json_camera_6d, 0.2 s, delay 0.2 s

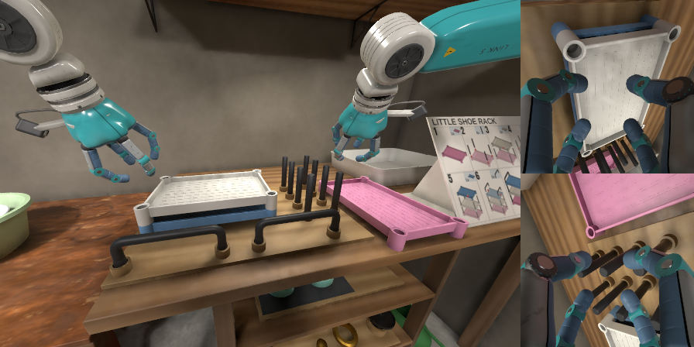R 216 -57 421, 14 55 83, -80 55 -23, 42, tips 0 -28 123, 28 0 123, 0 28 123, -28 0 124. L -238 -16 340, 9 65 75, -85 -34 40, 50, tips 0 32 123, 32 0 123, 0 -32 123, -32 0 123. Base. Head -21 20. Camera 279, 0 -94 -34
{"right": {"position": [0.216, -0.057, 0.421], "rotation": [0.579, 0.632, -0.514, -0.803, 0.550, -0.228], "gripper": 0.042, "thumb": [0.000, -0.028, 0.123], "index": [0.028, 0.000, 0.123], "middle": [0.000, 0.028, 0.123], "ring": [-0.028, 0.000, 0.124]}, "left": {"position": [-0.238, -0.016, 0.340], "rotation": [-0.513, 0.678, -0.526, -0.853, -0.337, 0.398], "gripper": 0.050, "thumb": [0.000, 0.032, 0.123], "index": [0.032, 0.000, 0.123], "middle": [0.000, -0.032, 0.123], "ring": [-0.032, 0.000, 0.123]}, "base": [0.000, 0.000, 0.000], "head": [-0.367, 0.343]}

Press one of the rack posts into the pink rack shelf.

{"right": {"position": [0.216, -0.057, 0.421], "rotation": [0.580, 0.631, -0.515, -0.803, 0.550, -0.229], "gripper": 0.042, "thumb": [0.000, -0.028, 0.123], "index": [0.028, 0.000, 0.123], "middle": [0.000, 0.028, 0.123], "ring": [-0.028, 0.000, 0.123]}, "left": {"position": [-0.238, -0.016, 0.340], "rotation": [-0.513, 0.678, -0.527, -0.854, -0.337, 0.397], "gripper": 0.051, "thumb": [0.000, 0.032, 0.123], "index": [0.032, 0.000, 0.122], "middle": [0.000, -0.032, 0.123], "ring": [-0.032, 0.000, 0.123]}, "base": [0.000, -0.001, 0.010], "head": [-0.365, 0.343]}
